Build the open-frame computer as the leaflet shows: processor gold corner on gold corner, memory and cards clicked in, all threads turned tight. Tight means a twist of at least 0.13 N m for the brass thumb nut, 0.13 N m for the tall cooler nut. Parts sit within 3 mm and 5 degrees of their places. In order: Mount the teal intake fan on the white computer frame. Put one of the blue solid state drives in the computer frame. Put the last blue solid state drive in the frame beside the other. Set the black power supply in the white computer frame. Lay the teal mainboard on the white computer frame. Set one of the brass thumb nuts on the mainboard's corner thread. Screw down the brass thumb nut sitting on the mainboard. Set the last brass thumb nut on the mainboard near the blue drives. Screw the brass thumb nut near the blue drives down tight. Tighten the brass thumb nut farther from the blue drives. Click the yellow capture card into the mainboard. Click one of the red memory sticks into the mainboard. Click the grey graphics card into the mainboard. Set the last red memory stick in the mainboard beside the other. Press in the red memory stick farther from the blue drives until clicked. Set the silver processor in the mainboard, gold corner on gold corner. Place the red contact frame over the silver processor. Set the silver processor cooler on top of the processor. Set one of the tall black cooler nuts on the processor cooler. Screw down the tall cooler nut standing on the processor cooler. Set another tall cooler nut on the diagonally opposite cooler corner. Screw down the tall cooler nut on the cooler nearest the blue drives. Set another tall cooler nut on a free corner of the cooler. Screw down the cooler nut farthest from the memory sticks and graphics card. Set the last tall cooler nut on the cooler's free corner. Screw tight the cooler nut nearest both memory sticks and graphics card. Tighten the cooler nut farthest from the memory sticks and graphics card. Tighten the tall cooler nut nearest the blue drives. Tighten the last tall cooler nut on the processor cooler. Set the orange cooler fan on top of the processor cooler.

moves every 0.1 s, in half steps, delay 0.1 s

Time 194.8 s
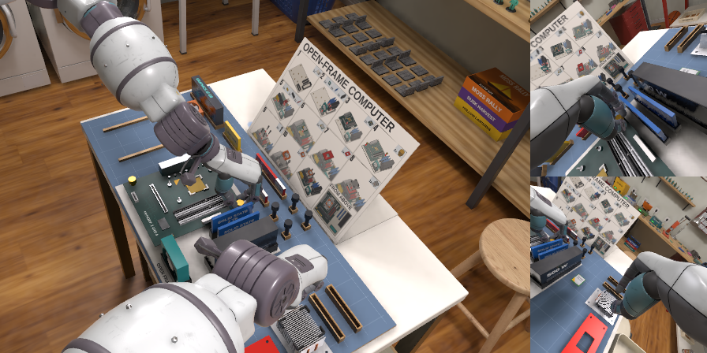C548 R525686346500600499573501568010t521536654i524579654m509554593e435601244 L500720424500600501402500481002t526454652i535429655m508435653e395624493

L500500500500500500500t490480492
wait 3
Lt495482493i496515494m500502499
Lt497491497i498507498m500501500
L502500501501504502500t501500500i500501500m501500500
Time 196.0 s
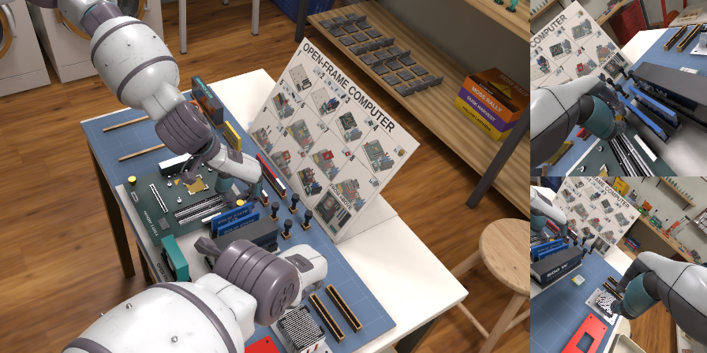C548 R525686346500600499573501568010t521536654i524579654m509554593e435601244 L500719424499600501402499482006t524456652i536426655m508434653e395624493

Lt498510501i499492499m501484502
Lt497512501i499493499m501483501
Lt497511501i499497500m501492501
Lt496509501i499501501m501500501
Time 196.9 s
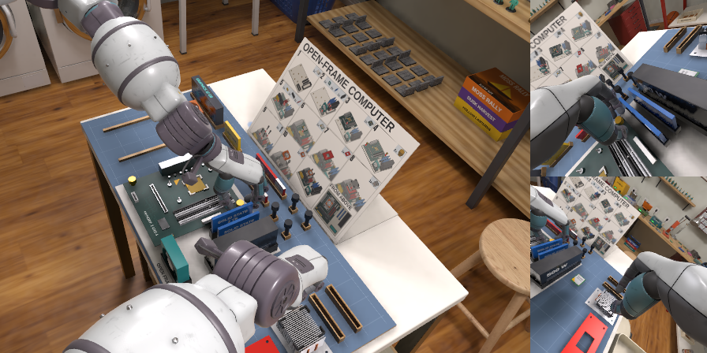C548 R525686346500600499573501568010t521536654i524579655m509554593e435601244 L501719423499600500402499482027t523467653i534420655m509420655e396624493

L497496505
L497494505t494505501
L499492504t494504500
L499494504t496501500
L501494502500492500500t501496500
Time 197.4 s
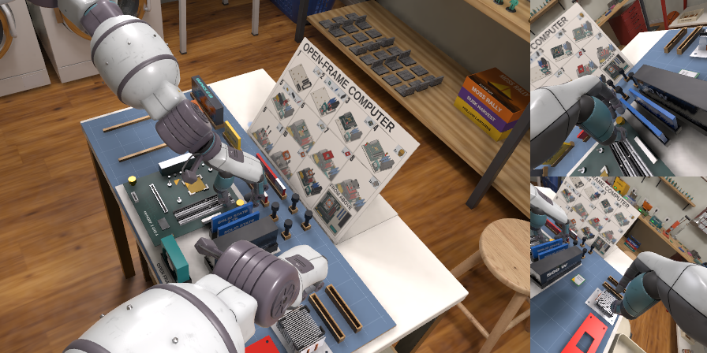C548 R525686346500600499573501568010t521536654i524579655m509554593e435601244 L500718424499600501402499482031t518471654i534420655m509420655e395623494

L500498500500480500500t503494500
L501502496500462500500t503494500e516506477
L499504496500440500500
L499504496502428499500e536518444
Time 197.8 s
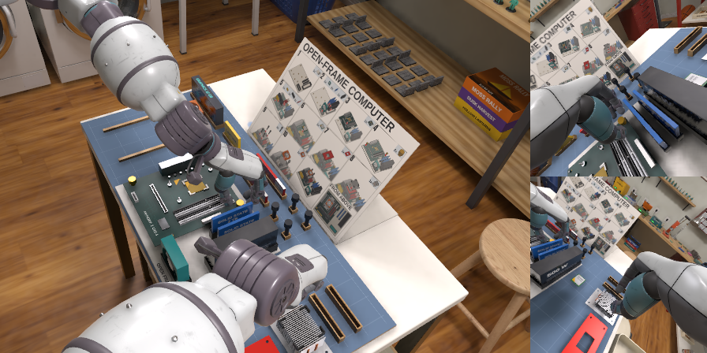C548 R525686346500600499573501568010t521536654i524579654m509554593e435601244 L500717424499600500408499462025t520465654i534420655m509420655e399625489

L499504496502424499500
L501502496502434501500e534516438
L499502498502452501500
L499500498502474501500
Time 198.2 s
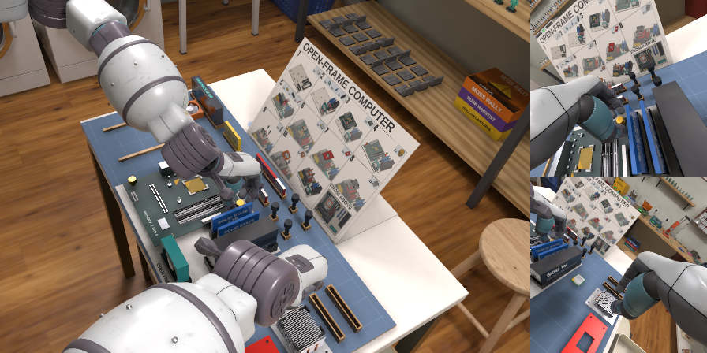C548 R525686346500600499573501568010t521536654i524579655m509554593e435601244 L500718423499600499437499422024t521464654i534420655m509420655e405629479

L498500499502490501500
L500500500
L501500502502500499500
hold
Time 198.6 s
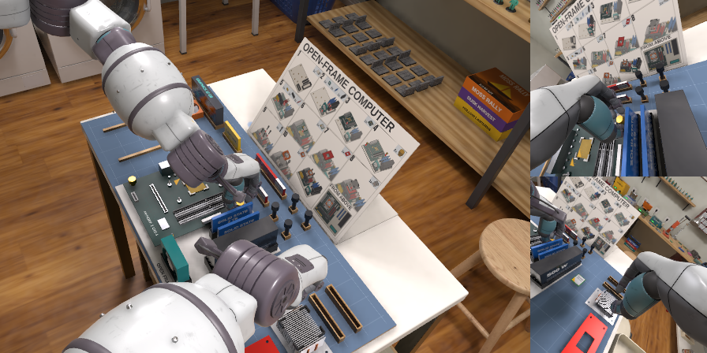C548 R525686346500600499573501568010t521536654i524579655m509554593e435601244 L500718423499600500443499418024t521464654i534420655m509420655e406629477

L500500500t501499500i500502500
L500502500t501495500i500506500m500504500
L500506500t500494500i500507500m500505500
L500508500t500494499i500507499m500505500
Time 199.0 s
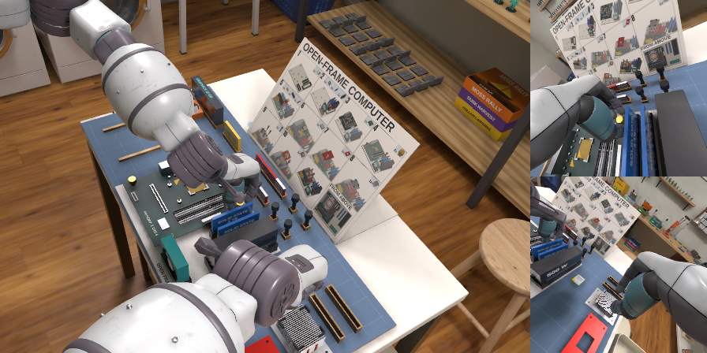C548 R525686346500600499573501568010t521536654i524579654m509554593e435601244 L500718423499600501443500418019t521462654i534423655m509422655e406630477

Lt500494499i500502499m500505500
Lt500495500i500501499m500505500
Lt500501500m500505500
Lt500500499m500501500
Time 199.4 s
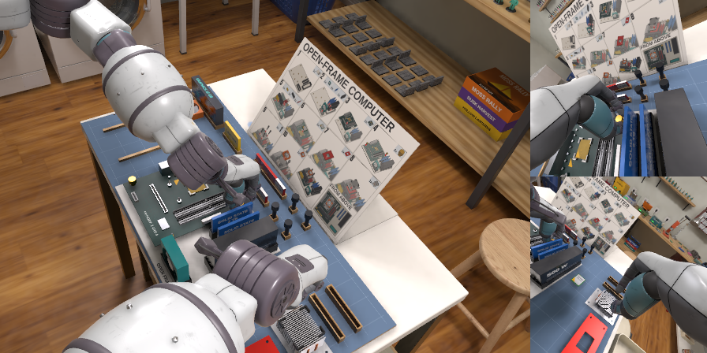C548 R525686346500600499573501568010t521536654i524579654m509554593e435601244 L500719423499600501443500418010t521457653i534425655m509427655e406630477

Lt501490496i499506498m500504497
Lt502479493i498511496m499508495
Lt503473490i497514495m499511494
Lt503475491m499510496
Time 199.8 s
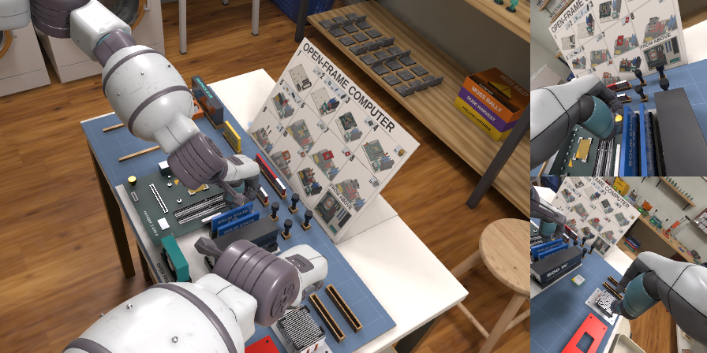C548 R525686346500600499573501568010t521536654i524579655m509554593e435601244 L500719423499600501443500418006t521455652i534426654m509430653e406630477

hold
L501500502500508500500
L501502502500524500500
L501502502500534500500e486488529
L501502502498536501500
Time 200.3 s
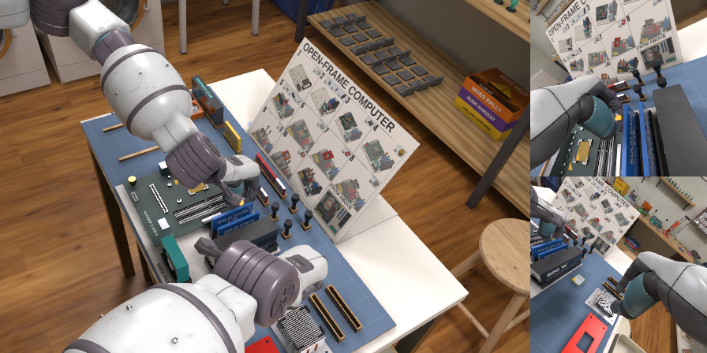C548 R525686346500600499573501568010t521536654i524579654m509554593e435601244 L500719423499600501434500425005t522454652i533426654m508431653e404629480

L501502502498536501500
L501502502498534501500i498514495m500506497e484488530
L501502502500534500500
L501502502500532500500t499476490
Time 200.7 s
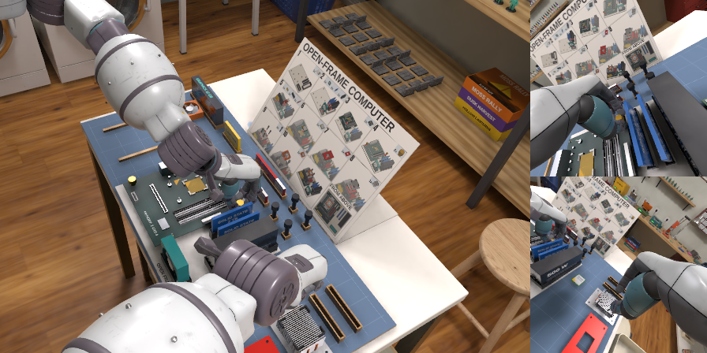C548 R524686346500600499573501568010t521536654i524579654m509554593e435601244 L500719423499600501418500443005t524454653i534426654m508433653e401626486

L502502501498530501500
L502502501498530501500
L502502501498528501500t497477491i497515495e487490520
L502502501500528500500
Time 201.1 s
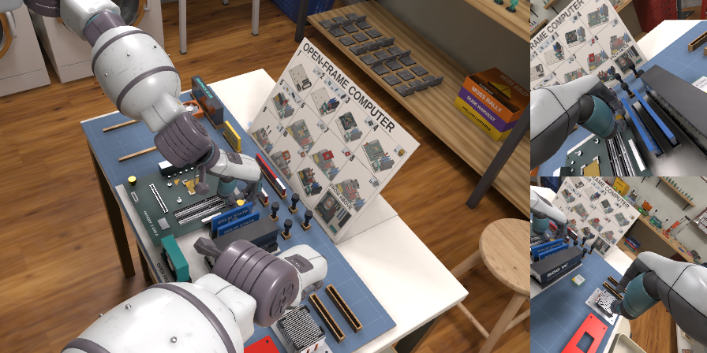C548 R524686346500600499573501568010t521536654i524579655m509554593e435601244 L500720423499600501408499460003t525453652i534426655m508433652e398626489

L502500501500526500500
L502500501498524499500t494478491m501503498
L504502501498518499500
hold
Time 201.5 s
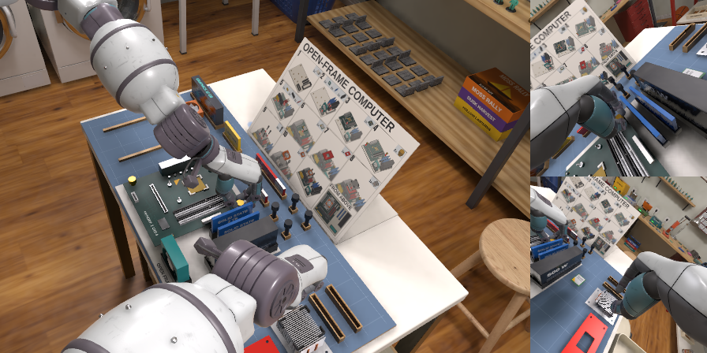C548 R524686346500600499573501568010t521536654i524579654m509554593e435601244 L500720424499600501403500477002t527453652i534425655m508435652e396624493

Lt492478491i497516494m500501500
L504500499
L502502499500500500500
Lt491478491
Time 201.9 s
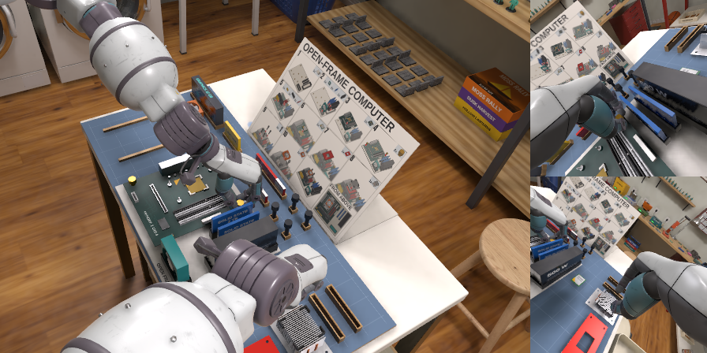C548 R524686346500600499573501568010t521536654i524579655m509554593e435601244 L500720424500600500402500481002t527453652i533425655m508435652e395624494

hold
Lt490478491m501500499
hold
L500500500500500500500
Lt489478491i498517494
hold
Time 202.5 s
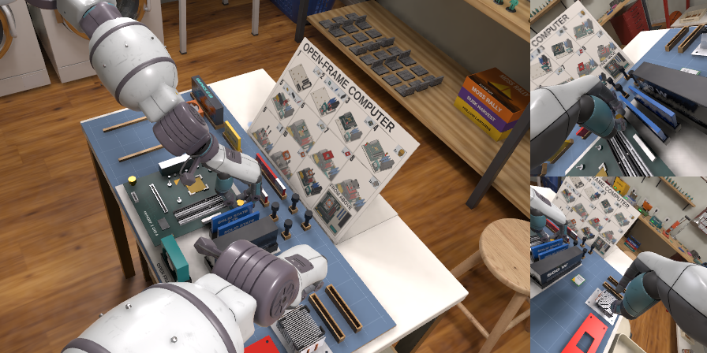C548 R525686346500600499573501568010t521536654i524579655m509554593e435601244 L499720424500600500402500480003t526452652i534425655m508434652e395625494

L502500499
Lt495486494i497511496
L504500501t501497499i499502499m500501500
L506500500501504502500t503501500i499499500m500499500
Li499499500
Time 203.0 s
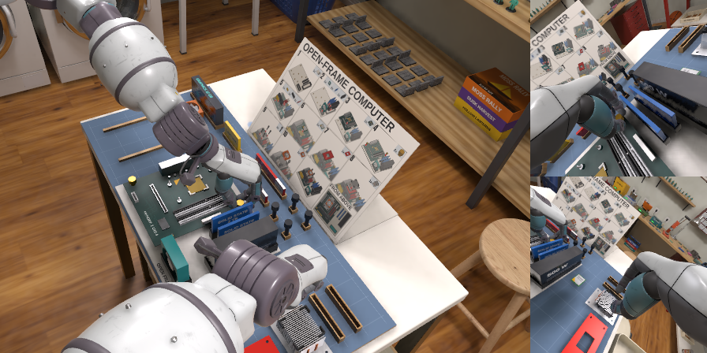C548 R524686346500600499573501568010t521536654i524579654m509554593e435601244 L499720424500600500402500480003t523453652i535425655m508434652e395625494

Lt501500500i499499500m500497500
Li500499500
Lt500502500i500496500m500494501
Lt499507500i500493500m500487502
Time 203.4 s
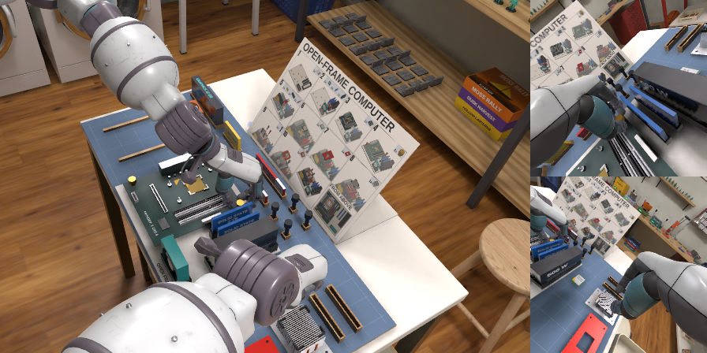C548 R525686346500600499573501568010t521536654i524579654m509554593e435601244 L500719424499600501402499481009t525457653i534423655m508433652e395624494

Lt497508500i500496500m501485503
Li499499500m501490502
Lt497504500i499502500m501498501
Lt496504500
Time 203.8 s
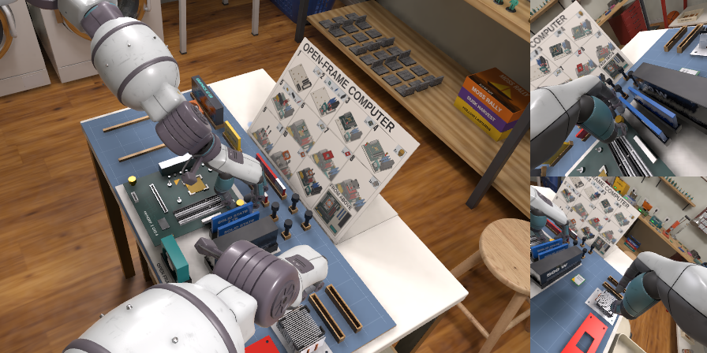C548 R525686346500600499573501568010t521536654i524579654m509554593e435601244 L500719424499600500402499481024t524462653i534418655m509418654e395624493

L498500501
L498498501t496504501
L501496502t495504501
L501494502t495504501
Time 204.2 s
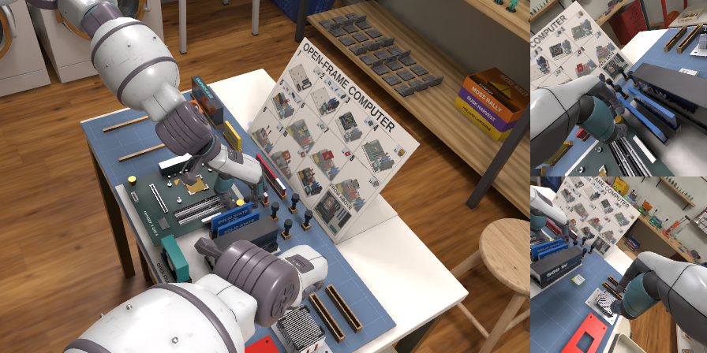C548 R525686346500600499573501568010t521536654i524579655m509554593e435601244 L500719423499600500402499481023t523463653i533420655m509420655e395624493

L501492502t495504501
L499492504
L499494504t498501500
L500496500t502498500
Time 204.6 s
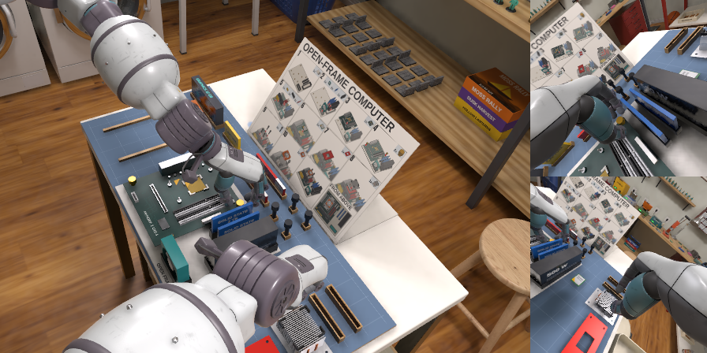C548 R525686346500600499573501568010t521536654i524579654m509554593e435601244 L500718424499600501402499481027t519467654i533420655m509420655e395623494

hold
Lt502498500
hold
hold
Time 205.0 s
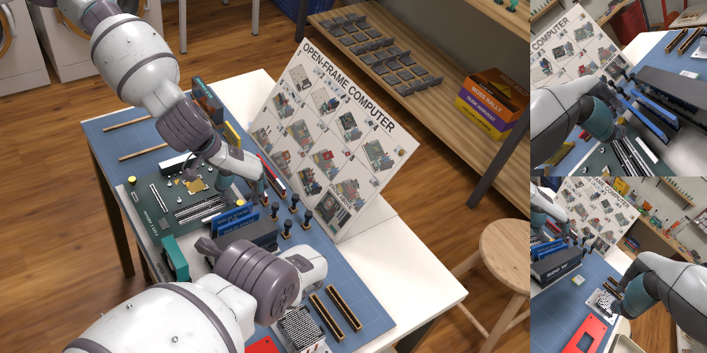C548 R525686346500600499573501568010t521536654i524579654m509554593e435601244 L500717424499600501402499481025t521465654i533420655m509420655e395623494

Le493526504
Le486550508
L498504501e484560509
Le483560507
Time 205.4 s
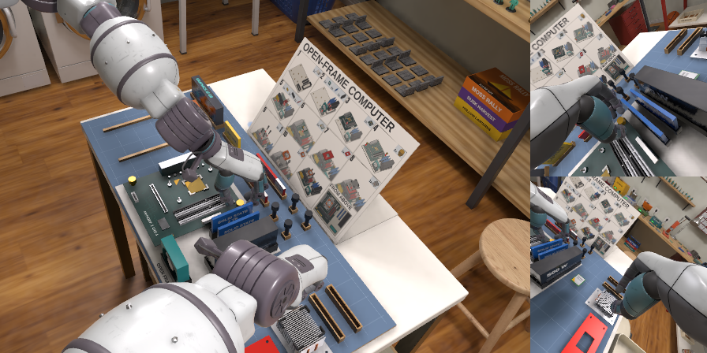C548 R525686346500600499573501568010t521536654i524579655m509554593e435601244 L500717424499600501402499481025t521465654i533420655m509420655e394628495

Le484560503
Le488542501
hold
hold
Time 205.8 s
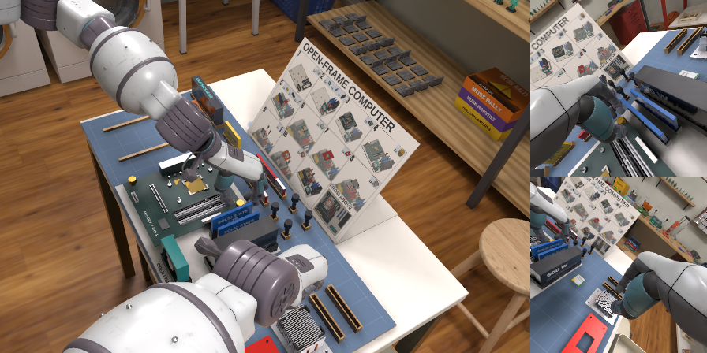C548 R525686346500600499573501568010t521536654i524579655m509554593e435601244 L500717424499600500402499481025t521465654i533420655m509420655e391640495

hold
hold
L500488500t501497500i500502500m500502500
L498472501t501495499i500503499m500502499
L488450503500504500500t500498500i500502500m500501500
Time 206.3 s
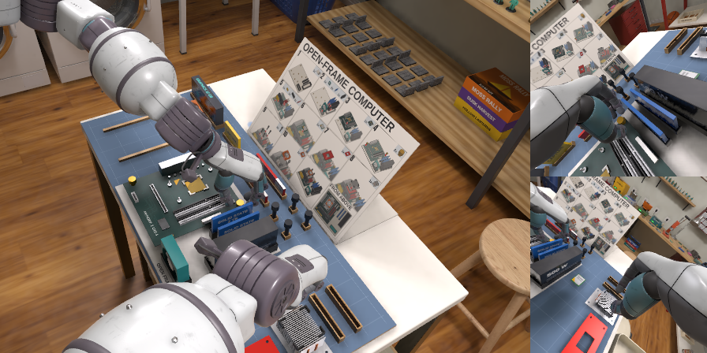C548 R525686346500600499573501568010t521536654i524579655m509554593e435601244 L500716424499600501402499481022t521463654i533421655m509421655e390639496

L471438507500508500500m500501500
L440448515500514500500t500501500e459468554
L409470523498520501500e437476570
L383486528498526501500e418482582
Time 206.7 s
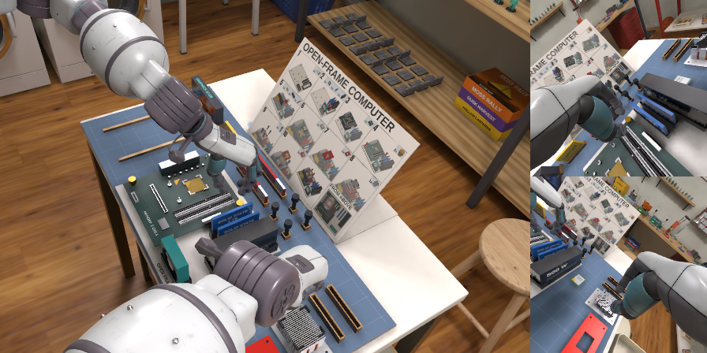C548 R525686346500600499573501568010t521536654i524579655m509554593e435601244 L491705426500600501401500489020t521462653i533422655m509422654e382633506

L372492531499530502500e404486584
L366496533499532502500e396486580
L365496531499532502500e393482575
L367498531499532502500e391482567
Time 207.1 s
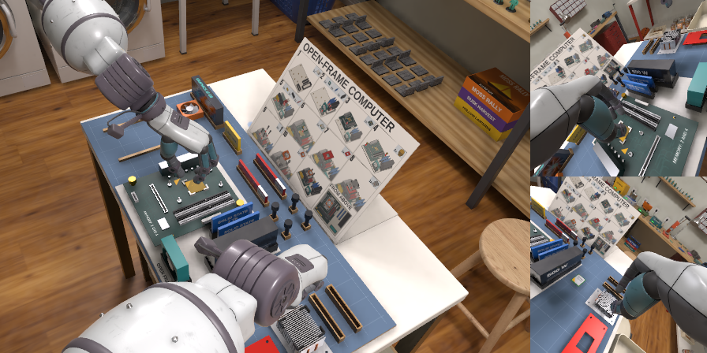C548 R525686346500600499573500568010t521536654i524579655m509554593e435601244 L468703431501600500400501508020t521462653i533422655m509422654e366631519

L375498528499530502500e392482559
L397502524499524504500e412484542
L422514519499518504500e433492528
L455538511499512502500e460510514
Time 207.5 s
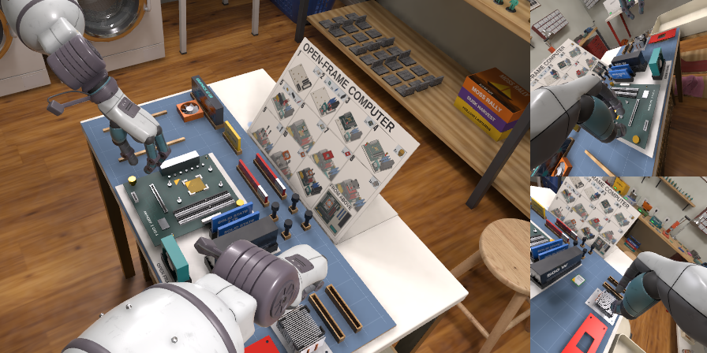C548 R524686346500600499573500568010t521536654i524579655m509554593e435601244 L440702436501600500404501530020t521462653i533422655m509422654e341627532

L481560506e484526503
L494558502
L502536501
L500520500
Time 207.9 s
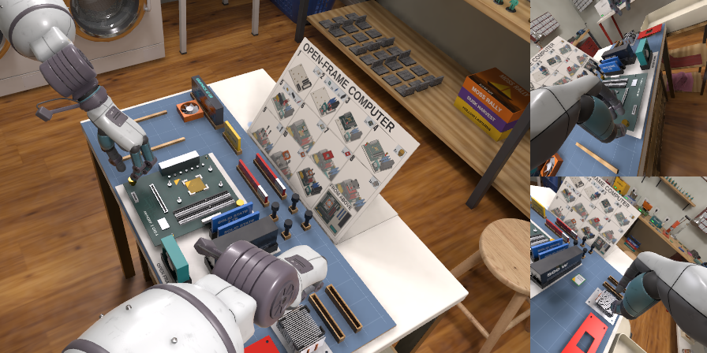C548 R525686346500600499573501568010t521536654i524579655m509554593e435601244 L436712437500600500406500533020t521462653i533422655m509422654e339632532

hold
hold
hold
hold
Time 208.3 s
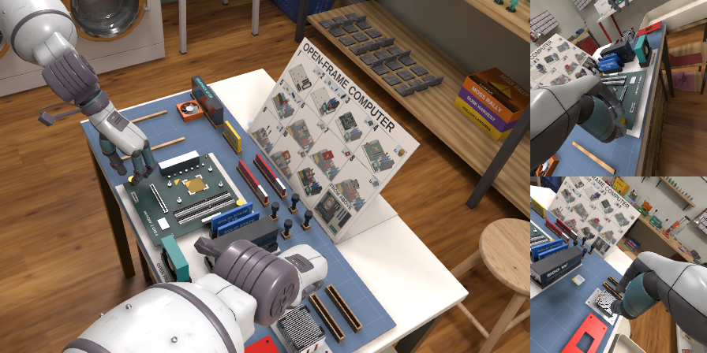C548 R524686346500600499573501568010t521536654i524579655m509554593e435601244 L436714437500600500406500533020t521462653i533422655m509422654e339633532

L499508498
L499518498
L499522498
L500520500
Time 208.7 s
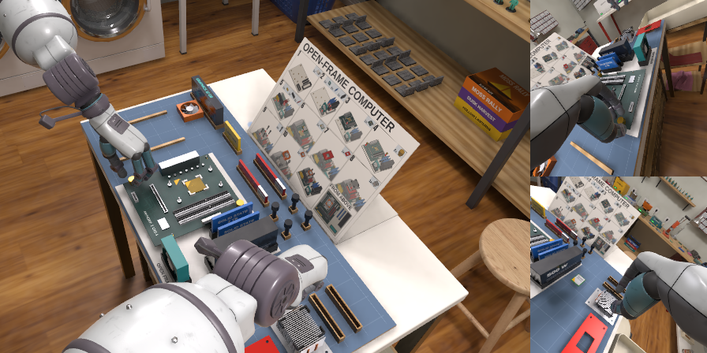C548 R525686346500600499573501568010t521536654i524579654m509554593e435601244 L436717437500600500406500533020t521462653i533422655m509422654e339635532

L500512500
hold
hold
Lt500498500i500503500m500502500
Lt500495500i500506500m500505500
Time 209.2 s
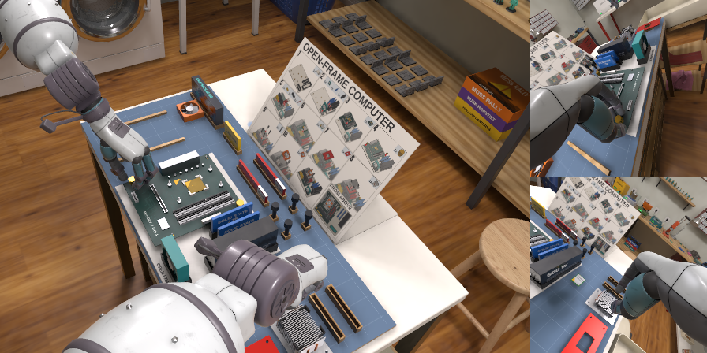C548 R525686346500600499573501568010t521536654i524579655m509554593e435601244 L436719437500600500406500533019t521462653i533422655m509422654e339636531

Lt500495500i500506500
Lt500495500i500507499m500505500
Lt500495500i500501499m499500500
Lt500496499i500504499m499503499
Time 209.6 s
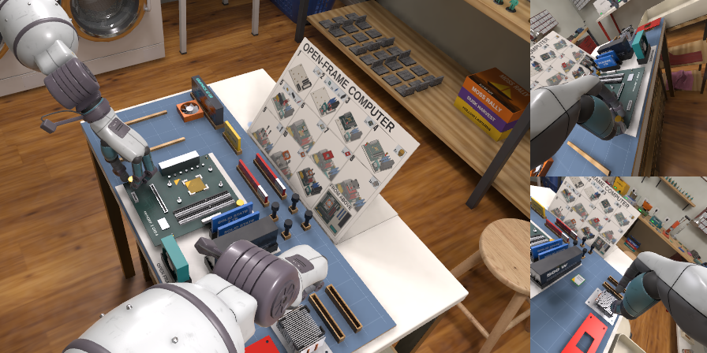C548 R525686346500600499573501568010t521536654i524579655m509554593e435601244 L436719437500600500406500533010t521457654i534427655m509426655e339636531

Lt501487495i499508497m499507496
Lt503478491i498514495m499512494
L500500500500504500500t503475490i497514495m499513494
L501500502502518499500
L502502501502532499500e506468505
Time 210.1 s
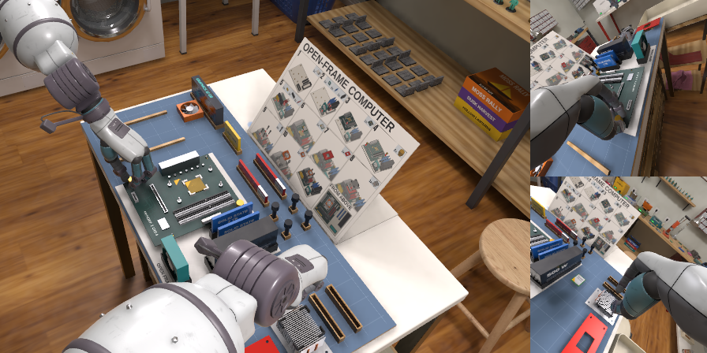C548 R525686346500600499573501568010t521536654i524579654m509554593e435601244 L436719437500600500407500536005t522454652i534430654m508429653e339635532

L502502501500538500500t502477491i497513495m500510496
L502502501500540500500
L501502502500540500500
L501502502501538502500e524458495
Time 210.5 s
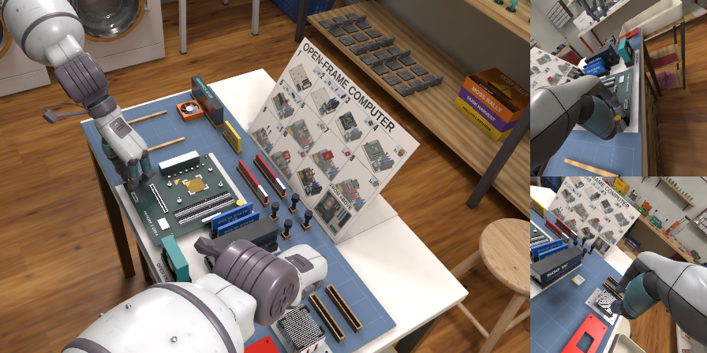C548 R524686346500600499573501568010t521536654i524579654m509554593e435601244 L436719437501600500418500557004t523454652i534429655m508430653e341629532

L502500501501536502500
L502500501501536502500
L502500501500536500500
L502500499500534500500e519494492
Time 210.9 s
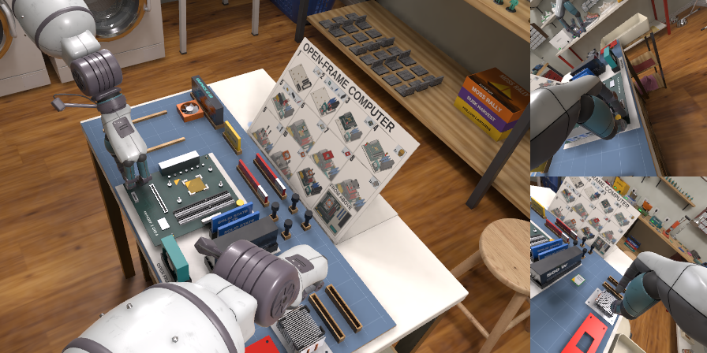C548 R525686346500600499573501568010t521536654i524579654m509554593e435601244 L436719437500600501436500577003t526454652i535429655m508431653e345622531

L502500499501534502500
L500500500501532502500
L500500500500524500500
L500500500500516500500
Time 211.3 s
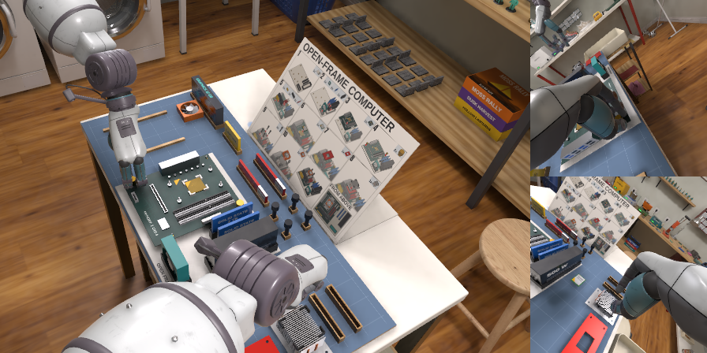C548 R525686346500600499573501568010t521536654i524579655m509554593e435601244 L436719438500600500458500591003t527453652i535428655m508432653e348623530

L500500500501512502500e511504495
L500500500501510502500
L500500500500510500500
L499500498500510500500
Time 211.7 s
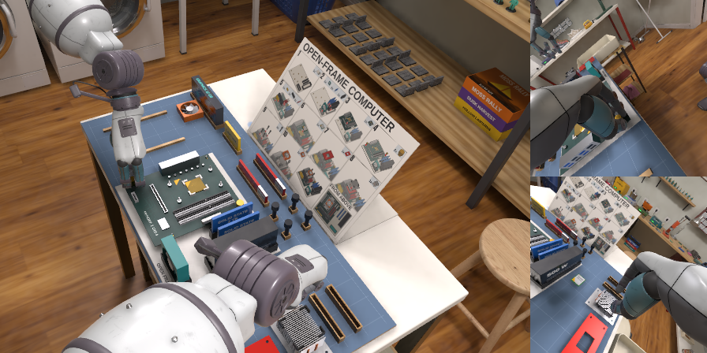C548 R525686346500600499573501568010t521536654i524579654m509554593e435601244 L436719438500600500465500594003t527453652i535428655m508432653e349624529

L500500500500510500500
L500500500500510500500t496478491
L499500498500510500500
L499500498500510500500e509498495
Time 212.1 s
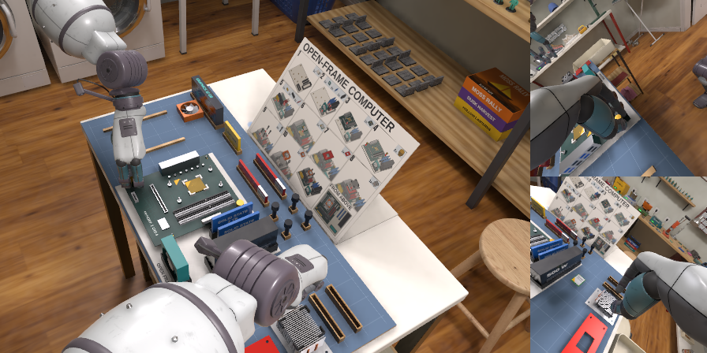C548 R525686346500600499573501568010t521536654i524579654m509554593e435601244 L436719438500600500472500596003t527453652i535428655m508432653e350625529

L500500500500512500500
L500500500501512502500
L500500500501510502500t495478491
L499500498502508499500
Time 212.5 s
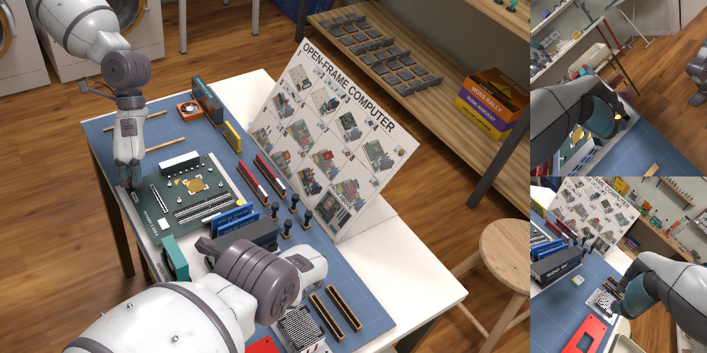C548 R525686346500600499573501568010t521536654i524579654m509554593e435601244 L436719438500600500479500598003t527453652i535428655m508432653e352626528

L498500499502510499500
L498500501500510500500
L500500500500510500500
L499500498500510500500t494479492m500506497
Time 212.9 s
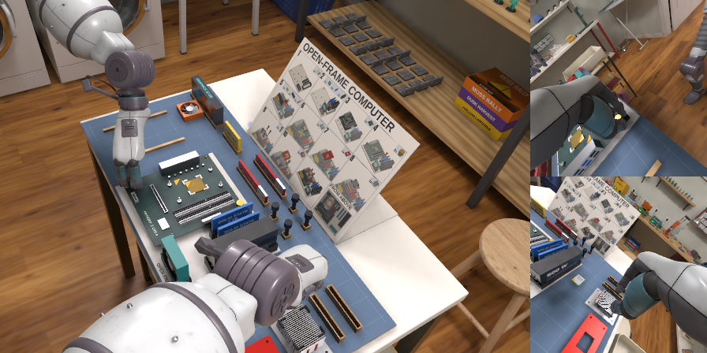C548 R525686346500600499573501568010t521536654i524579654m509554593e435601244 L436719438500600500485500599003t527453652i535428655m508432653e353627527

L499500498500510500500
L500500500500510500500
L500500500500508500500
L499500498500508500500t493479491m501506497
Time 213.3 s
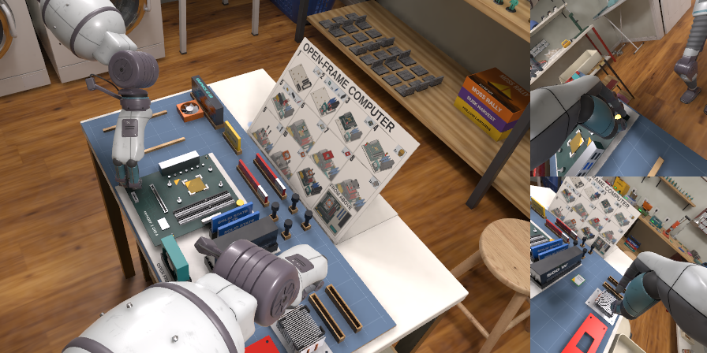C548 R525686346500600499573501568010t521536654i524579654m509554593e435601244 L436719438500600500493500600002t527453652i535428655m507432653e354628526

L499500498500510500500
L499500498500510500500
L500500500500500500500
hold
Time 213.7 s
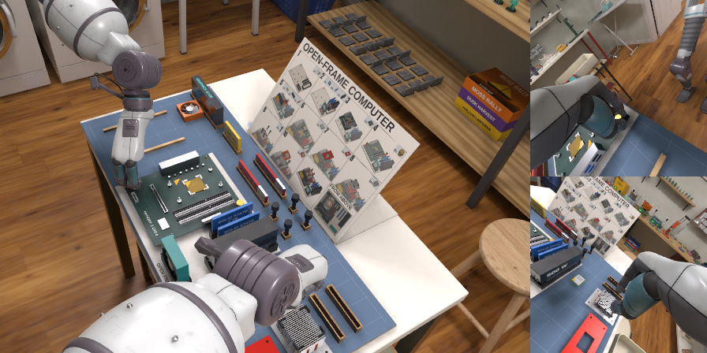C548 R525686346500600499573501568010t521536654i524579655m509554593e435601244 L437719438500600499498501600003t527453652i535428655m508432653e355629526

hold
hold
hold
L500500500500504500500
L498500499500514500500t492479491m500506497
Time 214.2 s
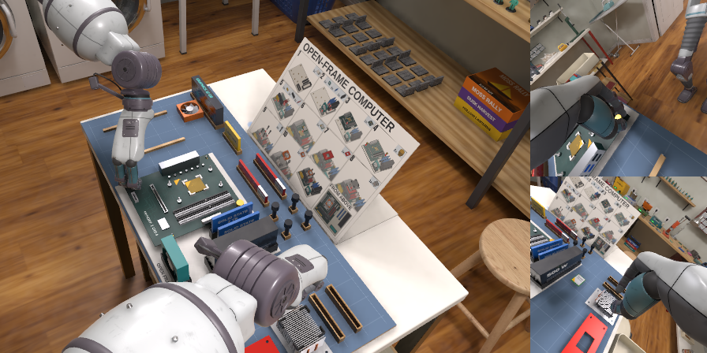C548 R525686346500600499573501568010t521536654i524579654m509554593e435601244 L436719438500600499496501600003t527453652i535428655m508432653e355629526

L498500499502524499500
L498500499502518499500
hold
hold
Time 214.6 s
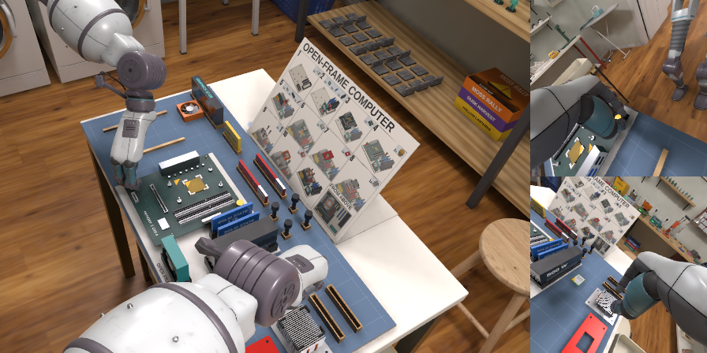C548 R525686346500600499573501568010t521536654i524579654m509554593e435601244 L437719438500600500507500600002t527453652i535428655m508432653e357630525

Lt494484494i497511496m500504498
Lt497495498i499504499m500502499
Lt500501500i500499500m500499500
hold
Lt499501500i500499500m500498500
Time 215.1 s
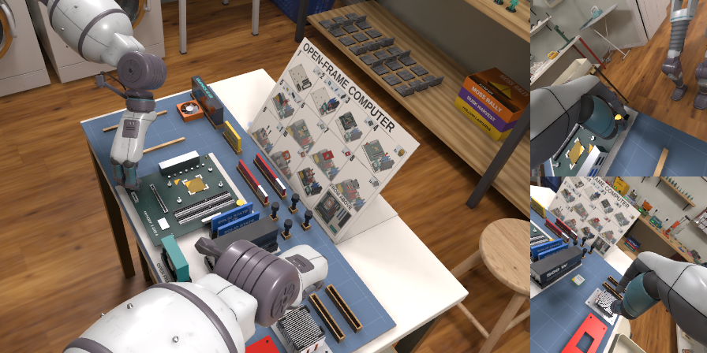C548 R525686346500600499573501568010t521536654i524579654m509554593e435601244 L437719438500600500508500600006t528455652i535426655m507431653e357630525

hold
Lt499502499i500498499m500496500
Lt497508500i500493499m501491501
Lt495510500i499492499m502488501
Lt495507501i499495500m502489501
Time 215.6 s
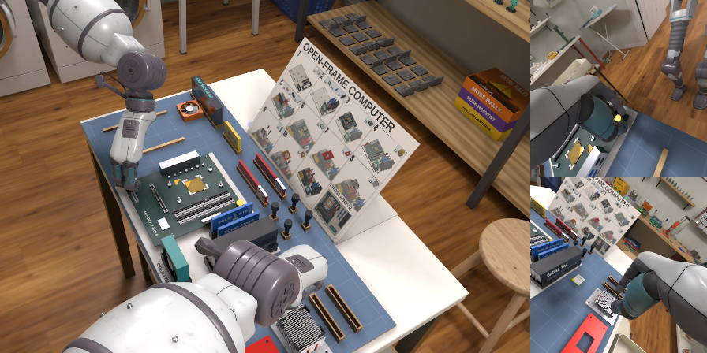C548 R525686346500600499573501568010t521536654i524579655m509554593e435601244 L436719438500600500508500600020t525462652i535420654m508422653e357630525

Li499499500m501496501
L500498500m500501501
L502496499i500501500
L502492499
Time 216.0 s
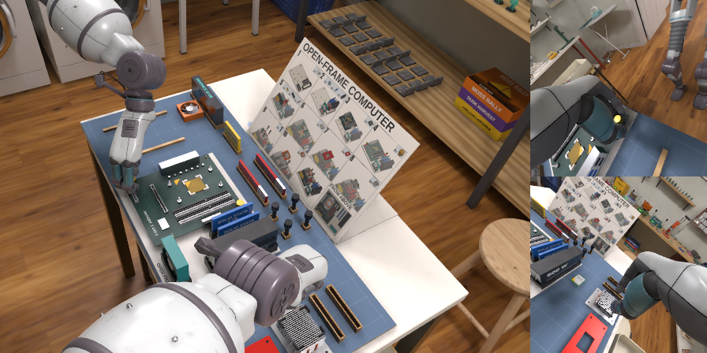C548 R525686346500600499573501568010t521536654i524579654m509554593e435601244 L436719438500600500508500600025t522465653i534419654m509419655e357629525

L499492498
L499492498
L499494498
L500496500
